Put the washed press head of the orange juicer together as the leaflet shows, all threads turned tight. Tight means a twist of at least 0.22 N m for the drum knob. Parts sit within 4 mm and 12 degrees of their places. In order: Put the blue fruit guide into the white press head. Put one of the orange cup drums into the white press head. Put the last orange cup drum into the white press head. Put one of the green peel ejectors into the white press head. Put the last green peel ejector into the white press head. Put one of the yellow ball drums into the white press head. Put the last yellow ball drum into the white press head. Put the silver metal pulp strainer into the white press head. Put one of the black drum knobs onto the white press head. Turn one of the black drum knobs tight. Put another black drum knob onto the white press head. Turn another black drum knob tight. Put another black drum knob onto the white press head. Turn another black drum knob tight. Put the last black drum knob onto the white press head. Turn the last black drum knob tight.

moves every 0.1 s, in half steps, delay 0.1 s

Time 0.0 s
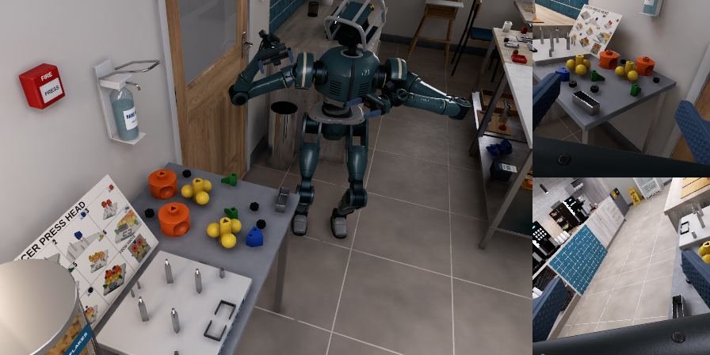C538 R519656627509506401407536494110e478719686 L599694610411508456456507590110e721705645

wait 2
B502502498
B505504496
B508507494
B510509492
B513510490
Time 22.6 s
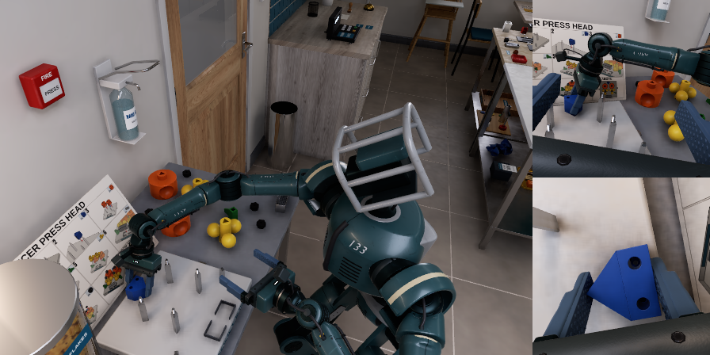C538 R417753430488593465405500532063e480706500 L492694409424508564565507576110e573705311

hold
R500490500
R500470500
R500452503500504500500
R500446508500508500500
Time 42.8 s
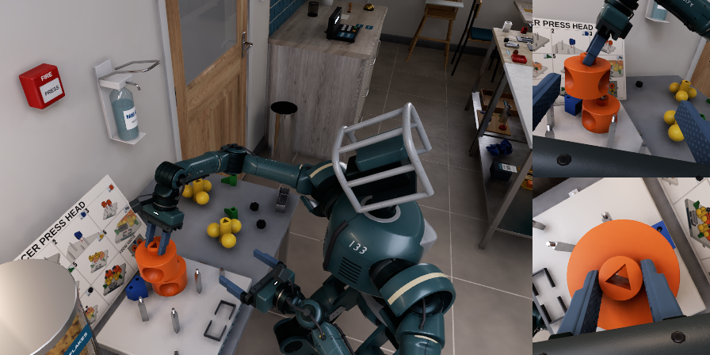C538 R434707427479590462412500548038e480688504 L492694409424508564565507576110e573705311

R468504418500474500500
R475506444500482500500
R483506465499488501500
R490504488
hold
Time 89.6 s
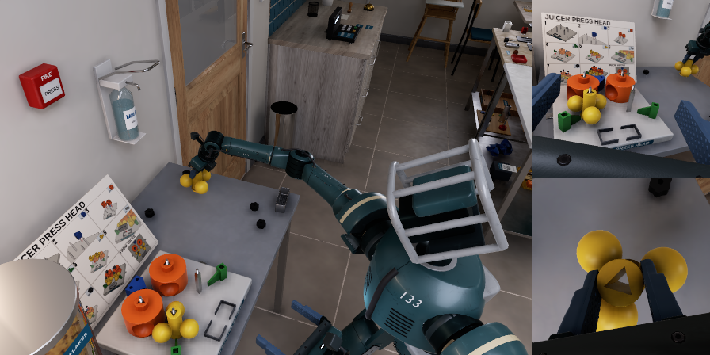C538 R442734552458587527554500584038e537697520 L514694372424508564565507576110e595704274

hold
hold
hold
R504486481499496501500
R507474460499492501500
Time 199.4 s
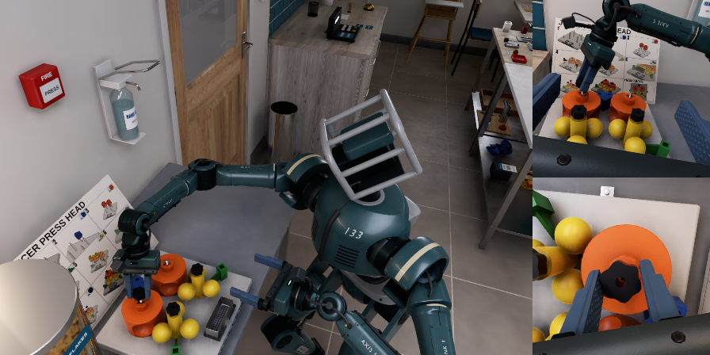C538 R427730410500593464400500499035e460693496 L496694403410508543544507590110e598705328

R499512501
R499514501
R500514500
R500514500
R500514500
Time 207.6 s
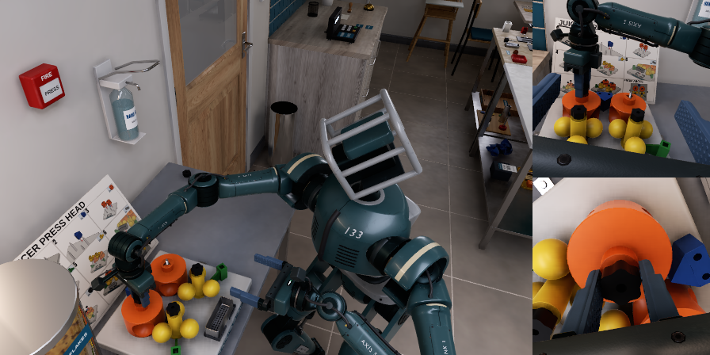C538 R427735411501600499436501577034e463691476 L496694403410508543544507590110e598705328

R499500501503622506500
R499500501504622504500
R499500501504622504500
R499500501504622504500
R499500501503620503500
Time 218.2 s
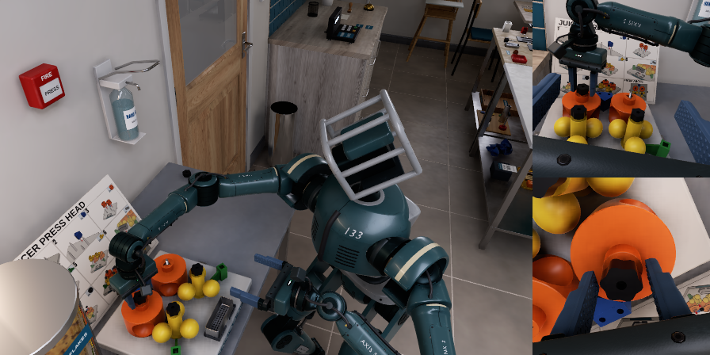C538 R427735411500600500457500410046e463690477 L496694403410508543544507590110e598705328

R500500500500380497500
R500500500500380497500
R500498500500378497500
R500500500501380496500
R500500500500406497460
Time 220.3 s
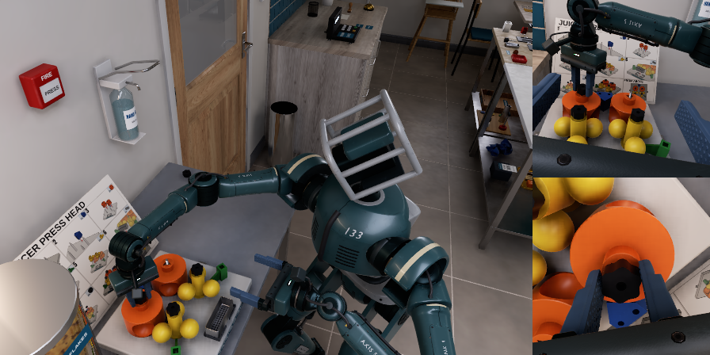C538 R427735411501600499409500459034e463691476 L496694403410508543544507590110e598705328

R499500501503622506500
R499500501503622506500
R499500501502622504500
R499500501502620504500
R499500501503622506500
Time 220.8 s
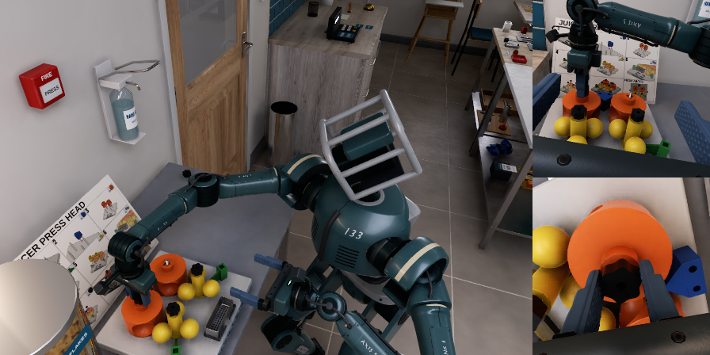C538 R427735411501600499423502564034e463691476 L496694403410508543544507590110e598705328

R499500501503622506500
R499500501504622507500
R499500501504620507500
R499500501504620507500
R499500501504622504500
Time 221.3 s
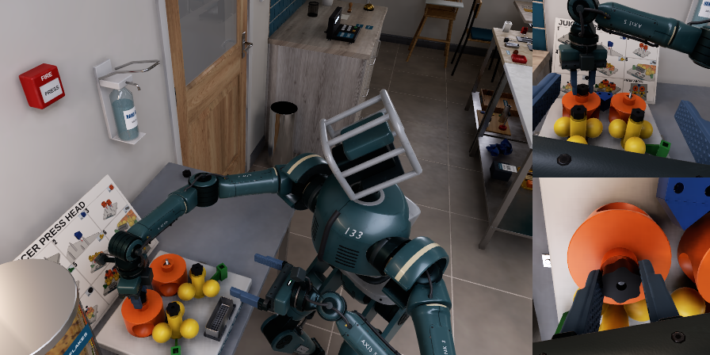C538 R427735411500600499524501597034e463691477 L496694403410508543544507590110e598705328

R499500501504620504500
R499500501504620504500
R499500501503622503500
R500500500503622503500
R500500500502620504500e500492497
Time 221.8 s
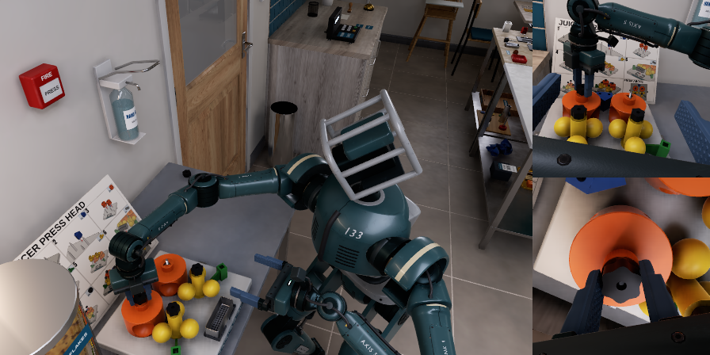C538 R427735411500600500598500521034e463691476 L496694403410508543544507590110e598705328

R500500500502594504500
R500500500500552503500
hold
R499500499
hold
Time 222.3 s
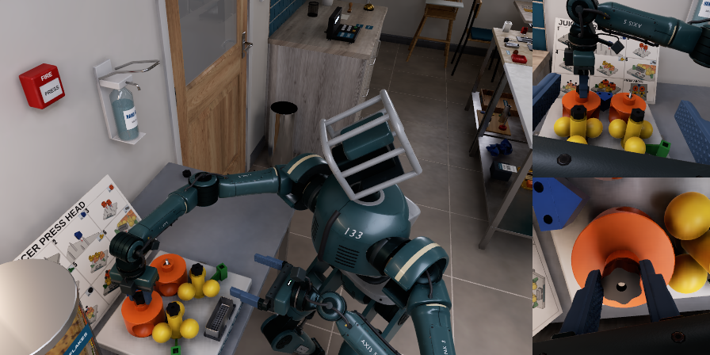C538 R427735411500600500598500479035e463690476 L496694403410508543544507590110e598705328

R499500499500502500515
hold
hold
hold
R500488500
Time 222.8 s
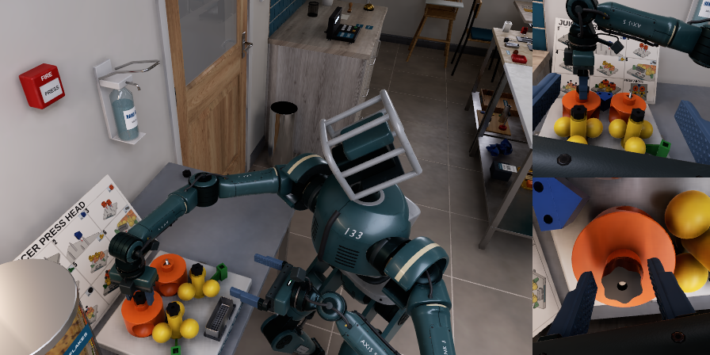C538 R427735411500600500598500478050e463690476 L496694403410508543544507590110e598705328

R500468500
R500454503500498500500
R502456510500496500500
R500468533499486499500
R499482565500470497500
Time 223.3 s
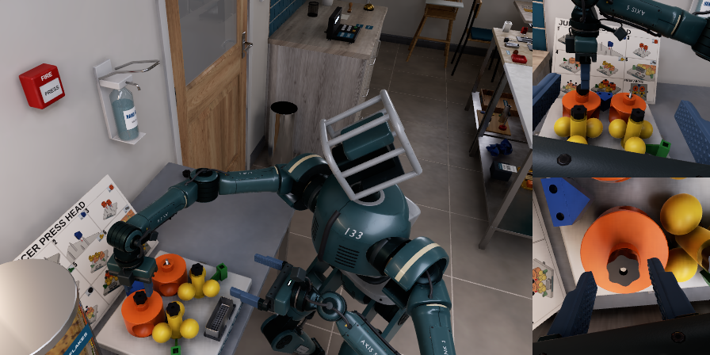C538 R427726414500600500599500483050e463686479 L496694403410508543544507590110e598705328

R497490591500458497500
R499496603500450497500
R501500608500448497503
R499504609500448497500
R499506609501448499500
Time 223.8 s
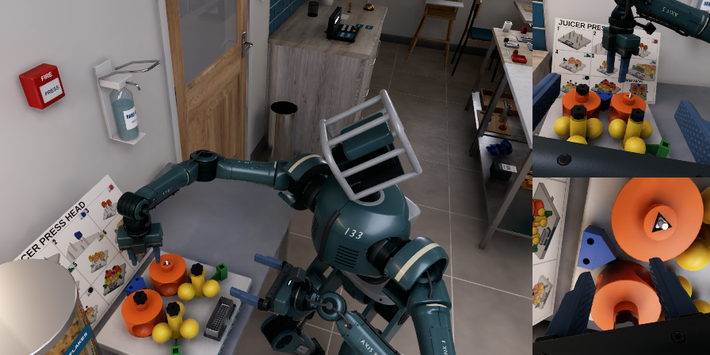C538 R426725441500600500596500528053e461688506 L496694403410508543544507590110e598705328

R501508608501450499500
R501510610500448497500
R499510609500448497500
R499510609500448497500
R501510608500450497500
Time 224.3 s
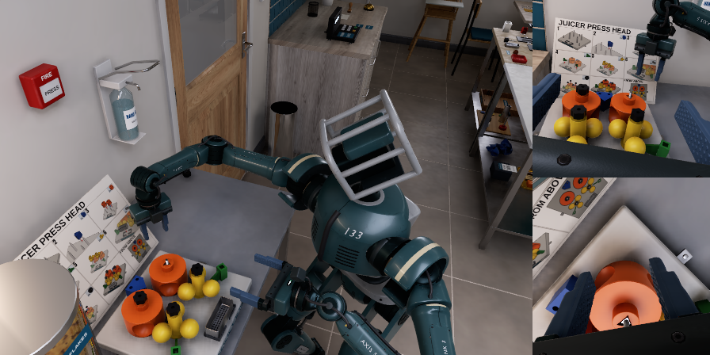C538 R426728471500600500572500569053e468691531 L496694403410508543544507590110e598705328

R501512608500450497500
R499512609500448497500
R499512609500448497503
R499512609499448499500
R501514608500448500500
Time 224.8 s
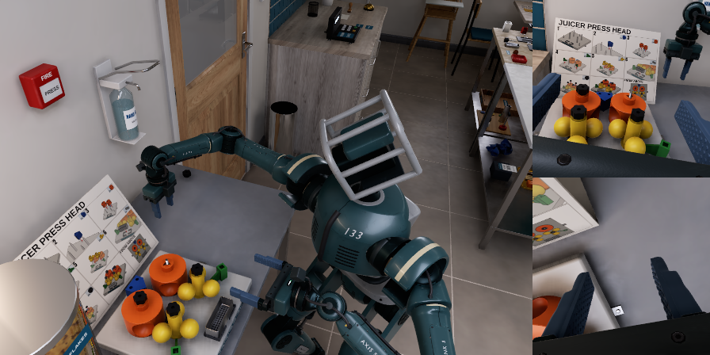C538 R426731500500600500533500594056e480693550 L496694403410508543544507590110e598705328

R501514608501448499500
R501514608500448497500
R501514608499448499500
R501516608499448499500
R499516609499448499500
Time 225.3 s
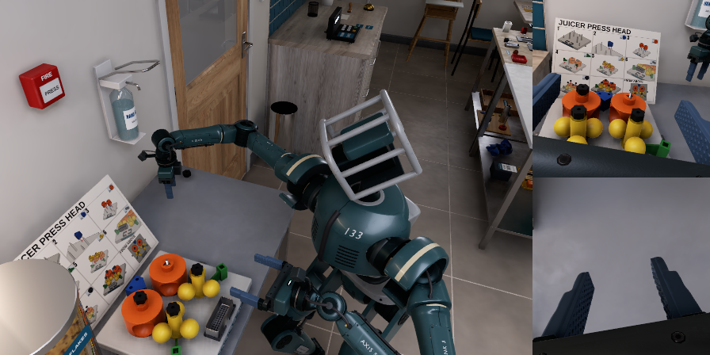C538 R426735529500600500486500599056e493694562 L496694403410508543544507590110e598705328

R501516608500448497503
R502518606501448499500
R501518608500448500500
R501518608499448499500
R499520606499448499500
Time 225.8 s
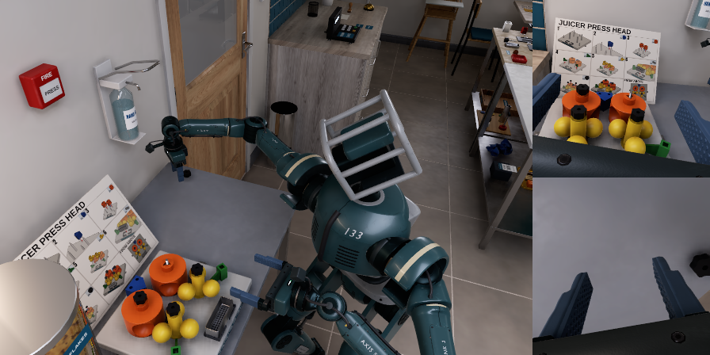C538 R425740558500600500442500581059e500693566 L496694403410508543544507590110e598705328

R501522605499448499500
R502522600499450499500
R502522592500454500500
R500522571500464500500
R499520545500476500500
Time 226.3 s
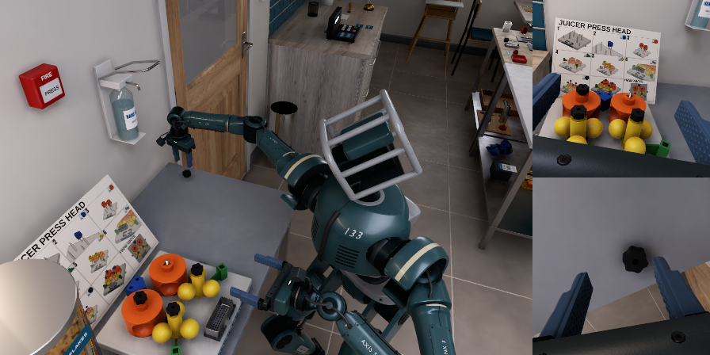C538 R425746584500600499414500551059e499693565 L496694403410508543544507590110e598705328

R499514524500488500500
R500506511
hold
hold
hold
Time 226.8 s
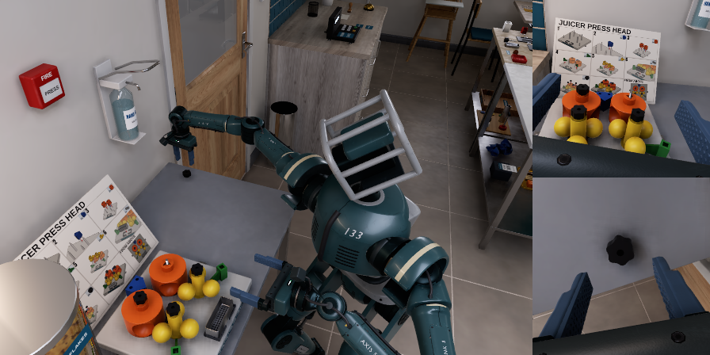C538 R425748587500600500411500546059e497693565 L496694403410508543544507590110e598705328

hold
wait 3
R501518499500502500500
R501540499500504500500
R503552500500504500500
R501552501
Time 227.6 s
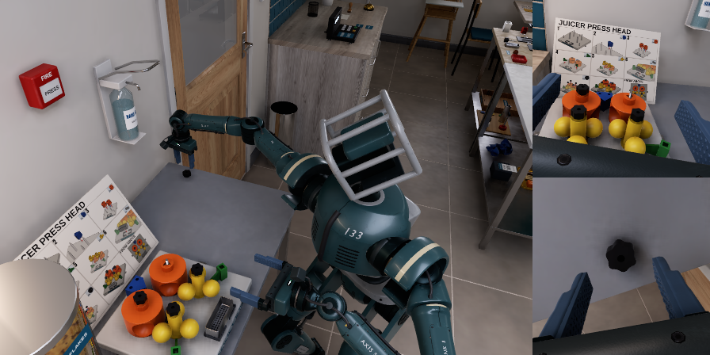C538 R426755587500600500412500548059e497694565 L496694403410508543544507590110e598705328

R500548500500502500500
R500542500
R500534500
R501526501501500501500
R500514500
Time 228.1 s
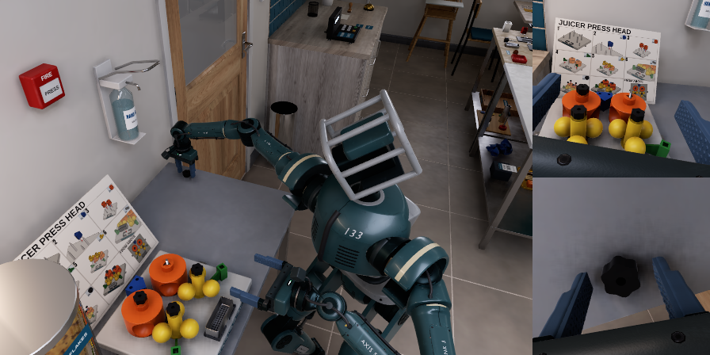C538 R425766587500600500413500549059e495694563 L496694403410508543544507590110e598705328

R500504500
hold
R500500500500500500460
R500500500500500500460
R500500500500500500460
R500500500500500500460
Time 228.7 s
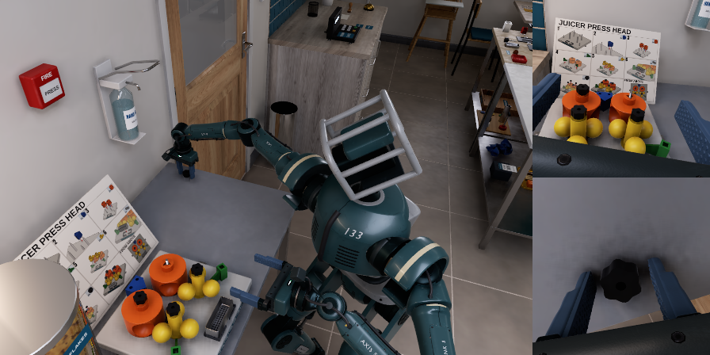C538 R426767587500600500413500549042e495695563 L496694403410508543544507590110e598705328

R500500500500500500462
hold
R500496500
R500478500
R499456499
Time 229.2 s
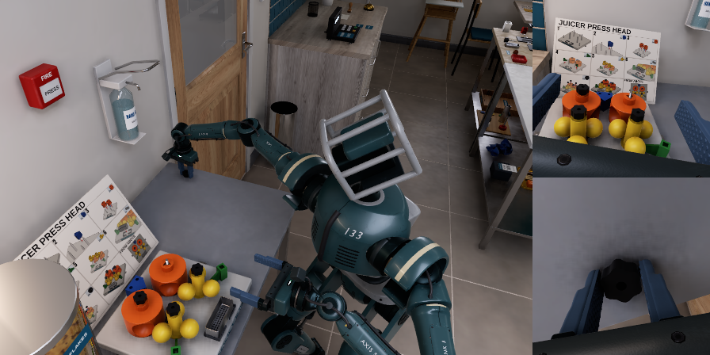C538 R426766587500600500413500549035e496694564 L496694403410508543544507590110e598705328

R499438499
R499430499
R500442500
R500462500
R500482500
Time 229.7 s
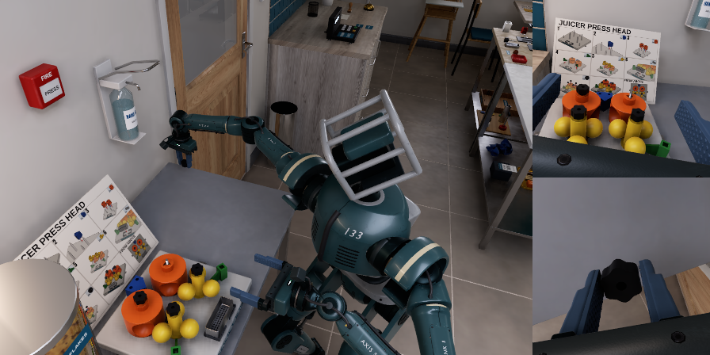C538 R425750587500600500413499549035e498693565 L496694403410508543544507590110e598705328

hold
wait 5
R500502500
hold
hold
hold
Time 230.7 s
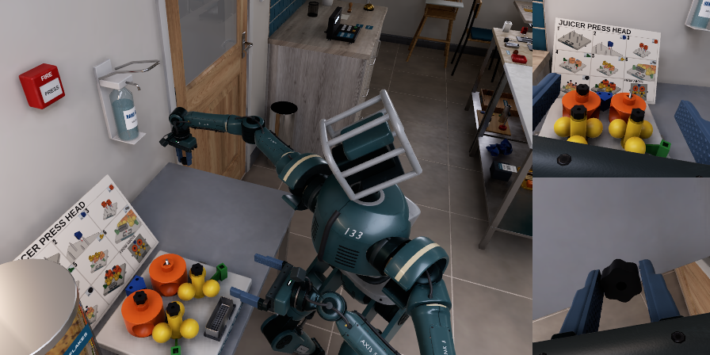C538 R425749587500600500413500549035e498693565 L496694403410508543544507590110e598705328

R494488483499492499500
R487476461499482499500
R479470434500470500500
R476470417500462500500
R474472405499456499500
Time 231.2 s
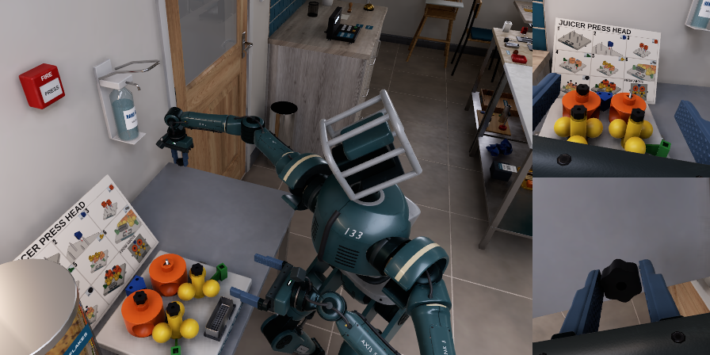C538 R422743574500600500405500530035e497693564 L496694403410508543544507590110e598705328

R477474402499454499500
R480474402499454499500
R483474402499454499500
R484476400499452499500
R488478399499452499500
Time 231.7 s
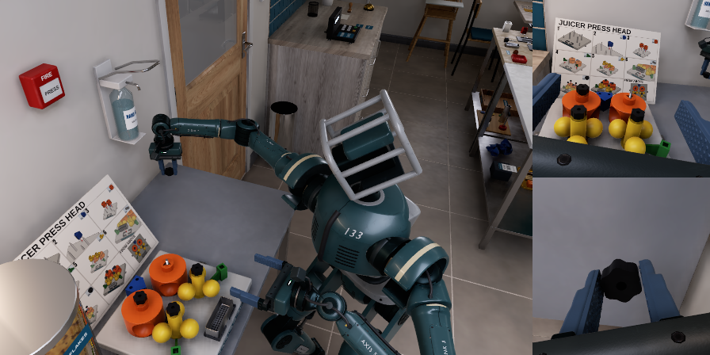C538 R417736547500600500401500487035e490694560 L496694403410508543544507590110e598705328

R491478398499452499500
R494478398499452499500
R498478400499452499500
R501478400499452499500e469496468 Le501500499
R504480399497452500500e469492466
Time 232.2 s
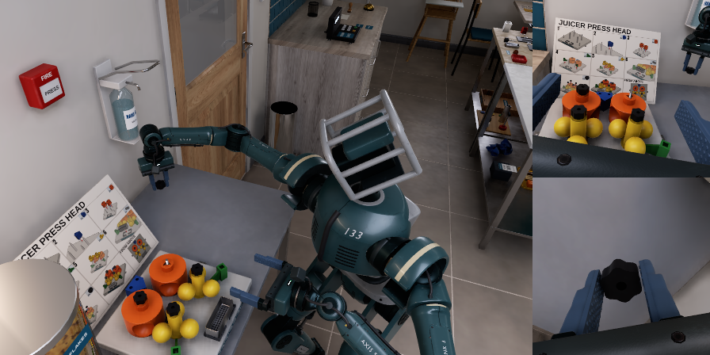C538 R416730520500600501417500445035e482694552 L496694403410508543544507590110e598705328

R506480396499452499500
R511482398499452499500
R512480399499452499500
R516480400499452499500
R521482399499450499500
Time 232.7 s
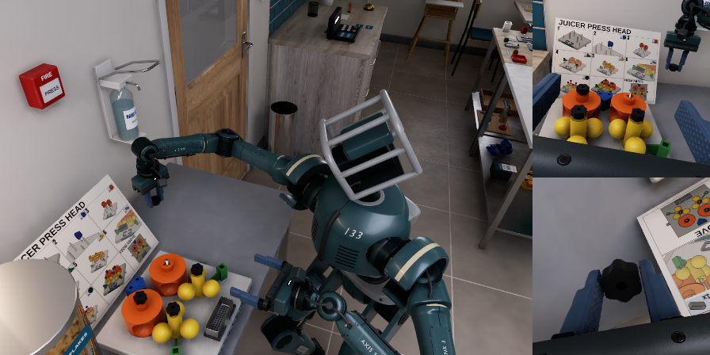C538 R420724493500600500450500414035e473694541 L496694403410508543544507590110e598705328

R524482399499452499500
R526482401499452499500
R528484403499452499500e477484448
R532486404499452499500e480472448
R535488404499454501500e483468448
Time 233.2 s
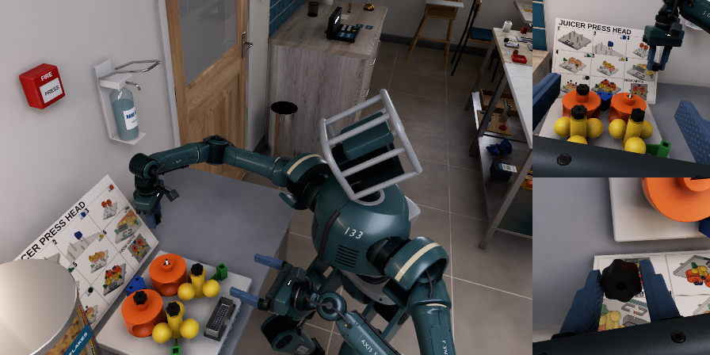C538 R427720466500600500493500400035e465690526 L496694403410508543544507590110e598705328

R538490404499454501500e484474444
R537492414499458499500e488472448
R532496428499464499500e491476454
R524502448499474499500
R516508468500484500500
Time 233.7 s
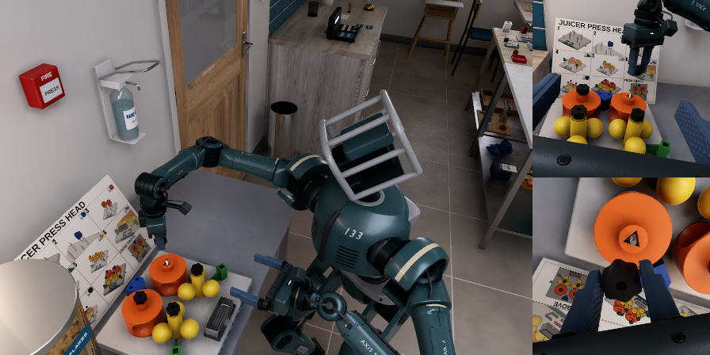C538 R437718445500600500528500404035e462684513 L496694403410508543544507590110e598705328

R507508487
R501502496500498500500
hold
hold
R500502500499488499500
R500504503499474499500
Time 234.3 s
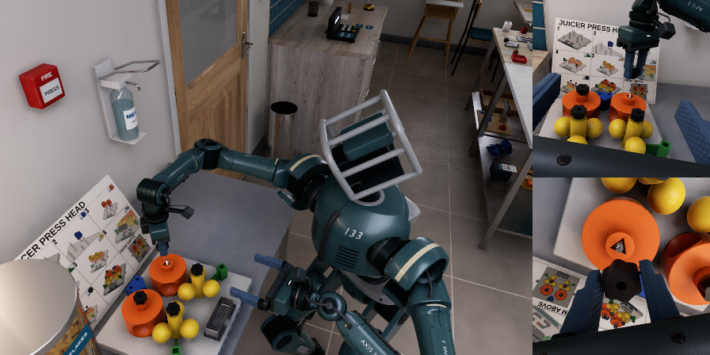C538 R437719443500600500532500405035e462684512 L496694403410508543544507590110e598705328

R500504503500466500500
R501504501500462500500
R503506503501462499500
R503508503501464499500
R501510501499466499500
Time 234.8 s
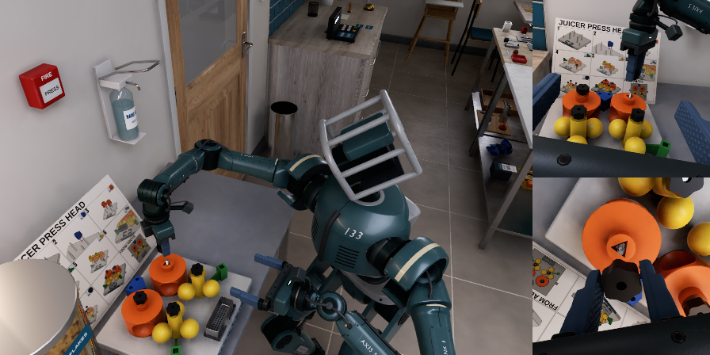C538 R438721444500600500561500421035e462686513 L496694403410508543544507590110e598705328

R501512501499466499500
R500514503500468500500
R500516503500470500500
R501524501500472500500
R501530501500476500500
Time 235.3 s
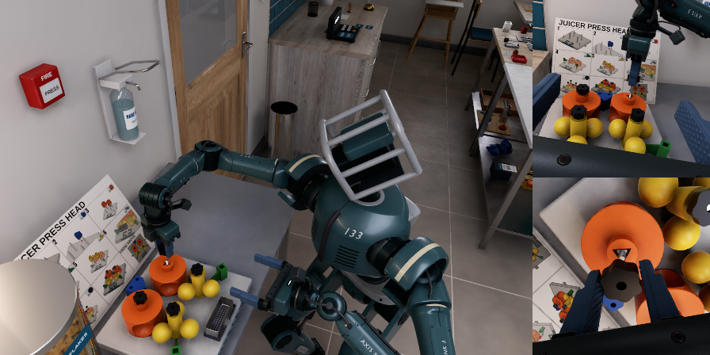C538 R438725444500600500582500443035e462688514 L496694403410508543544507590110e598705328

R500530500500484500500
R500526500
R501524499500498500500
R500522500
R500520500
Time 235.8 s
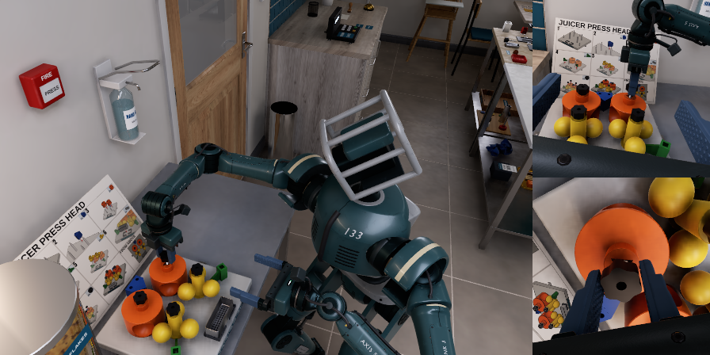C538 R438732444500600500587500451035e462691515 L496694403410508543544507590110e598705328

R500518500500508500500
R501512499500550500500
R500506497500594503500
R500506497500616503500e500496500
R500506497502622504500
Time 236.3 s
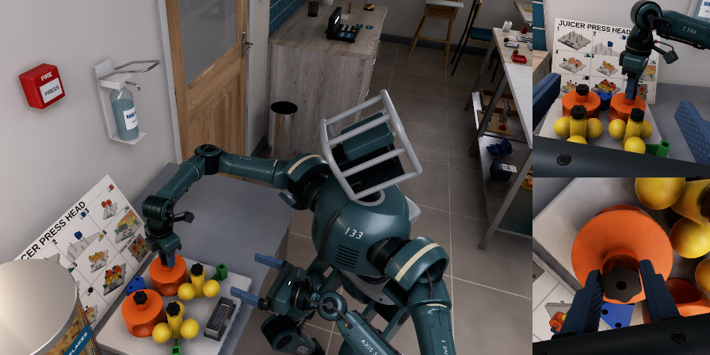C538 R438734444500600500557500418035e462691515 L496694403410508543544507590110e598705328

R500506497502622504500
R500504497502622504500
R500504497503622503500e500496497
R500504497503622503500
R500504497503622503500
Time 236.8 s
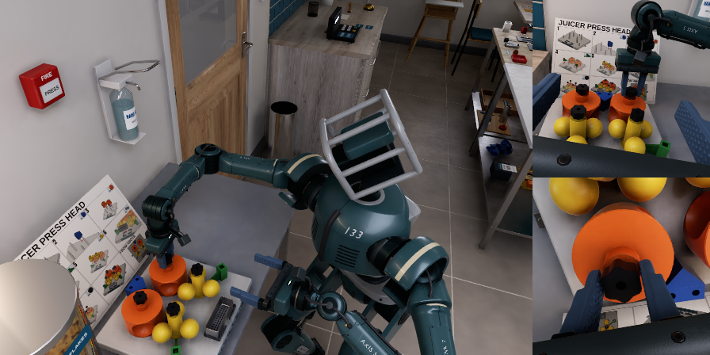C538 R438734444500600499451499413035e462691515 L496694403410508543544507590110e598705328

R498504496503620503500
R498504496503620503500
R497504497502622504500e500494497
R497504497502622504500
R497504497502622504500
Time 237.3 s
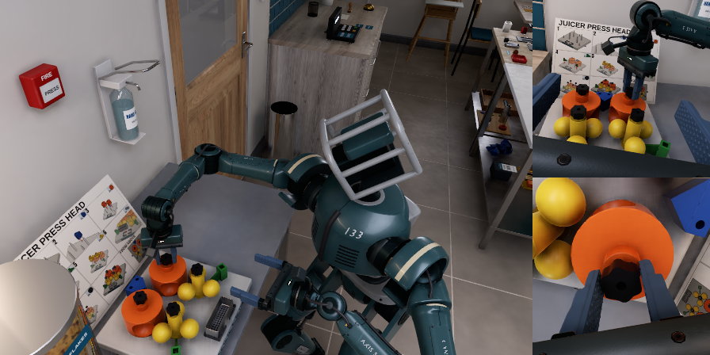C538 R438735444501600500400501505035e462690515 L496694403410508543544507590110e598705328

R497504497500624506500
R497504497500622506500
R499504499502622504500e500496500
R499504499503622506500
R499504499503622506500
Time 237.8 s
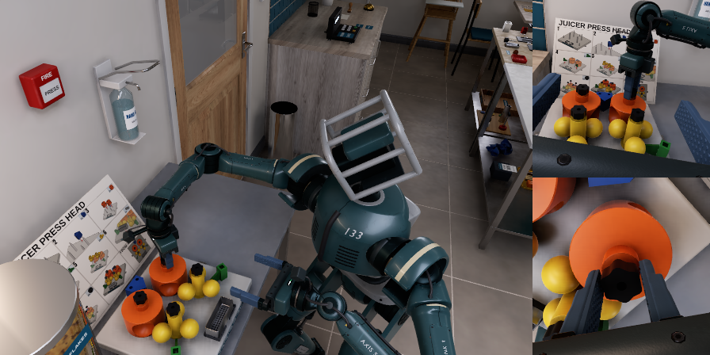C538 R438735444501600499461501592035e462690515 L496694403410508543544507590110e598705328

R499504499503622506500
R499504499503622503500e500494497
R500504500503622503500
R500504500503622503500
R500504500503622503500
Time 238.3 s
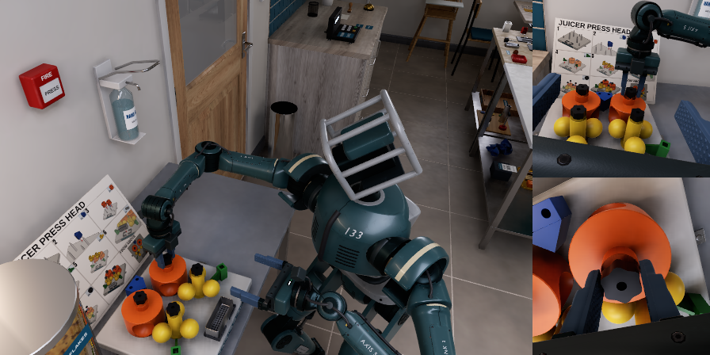C538 R438735444500600499565501576035e462689516 L496694403410508543544507590110e598705328

R500502500503622503500
R499502499503614503500e500494497
R499502499501574501500
hold
R499502499
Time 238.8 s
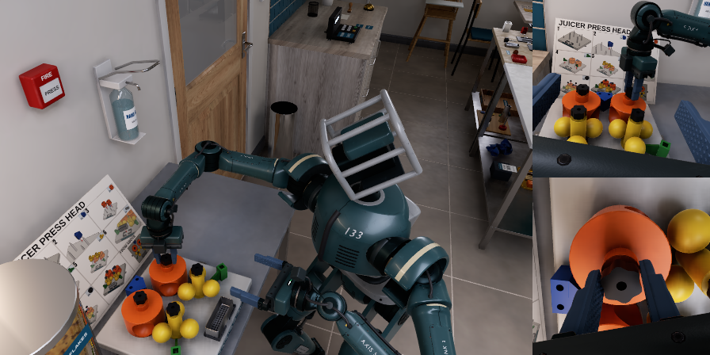C538 R438735444501600500600499499035e462689515 L496694403410508543544507590110e598705328

R499502499500502503500
hold
hold
R499502499501500501511
hold
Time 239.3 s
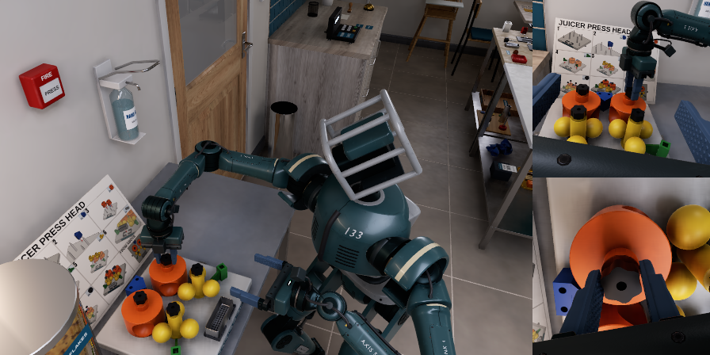C538 R438735444501600500600499498035e462688515 L496694403410508543544507590110e598705328

hold
R500500500
R500500500500492500500
R500500500499450499500
R500500500499406499500
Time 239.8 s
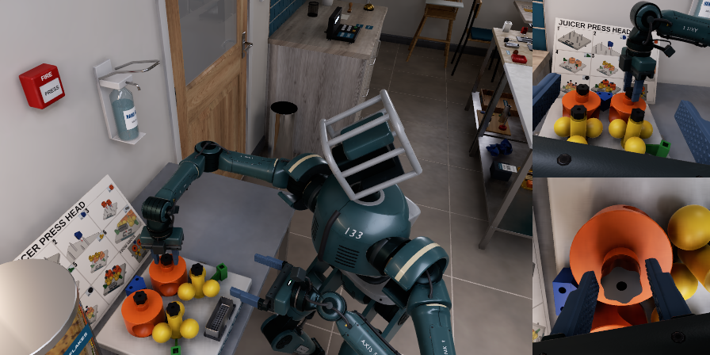C538 R438735444500600500600500504046e462689515 L496694403410508543544507590110e598705328

R500500500500384497500
R500500500500378497500
R500500500498380496500
R500500500498380496500e500498500
R500500500500380497500
